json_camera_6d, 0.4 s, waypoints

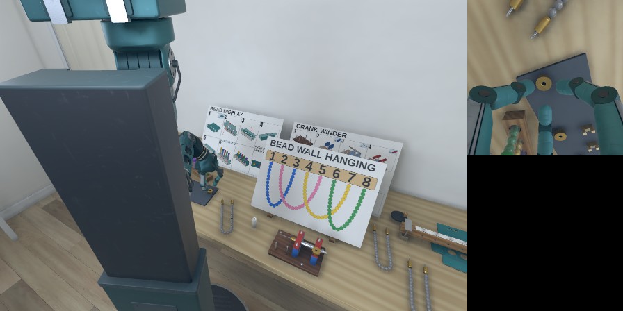R -109 128 1035, 3 83 55, -97 15 -17, 33, tips 0 -25 152, 22 13 152, -22 13 152. Base. Camera 738, -3 -83 -56
{"arm": {"position": [-0.109, 0.128, 1.035], "rotation": [0.226, 0.533, -0.815, -0.974, 0.149, -0.173], "gripper": 0.033, "thumb": [0.000, -0.025, 0.152], "index": [0.022, 0.013, 0.152], "middle": [-0.022, 0.013, 0.152]}, "base": [0.000, 0.000, 0.000]}

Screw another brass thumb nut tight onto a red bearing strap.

{"arm": {"position": [-0.107, 0.158, 1.054], "rotation": [0.233, 0.537, -0.811, -0.972, 0.159, -0.174], "gripper": 0.033, "thumb": [0.000, -0.023, 0.152], "index": [0.020, 0.012, 0.152], "middle": [-0.020, 0.012, 0.152]}, "base": [0.000, 0.000, 0.000]}
